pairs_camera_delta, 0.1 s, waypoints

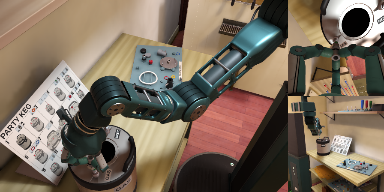R -137 171 654, 0 68 73, 96 -19 18, 13, tips 0 -15 136, 13 7 136, -12 7 136. Base. Camera 1705, 0 -68 -73

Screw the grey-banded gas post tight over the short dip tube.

position x=+1 y=+25 z=+27 rotation rx=+0.0 ry=+0.3 rz=+0.3 grip=-13 thumb thumb_x=+0 thumb_y=+9 thumb_z=-5 index index_x=-12 index_y=-9 index_z=-10 middle middle_x=+11 middle_y=-7 middle_z=-9
